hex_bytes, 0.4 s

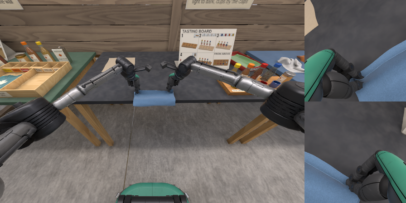R 105 422 495, -19 97 -18, 0 19 98, 0, tips 14 44 123, 24 47 125, 6 49 127, -10 43 56, -22 41 51. L -94 423 485, 5 98 -18, 1 -19 -98, 0, tips 16 -43 124, 24 -50 126, 6 -46 125, -10 -43 56, -22 -42 51. Base. Head 0 38. Camera 449, 0 73 68, 100 0 0

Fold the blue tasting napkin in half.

7EE84183982B7E780AFFF8008008008008008008008008008008008008008008007FD7CB8447DA8027FEFFF800800800800800800800800800800800800800800800800800800800800
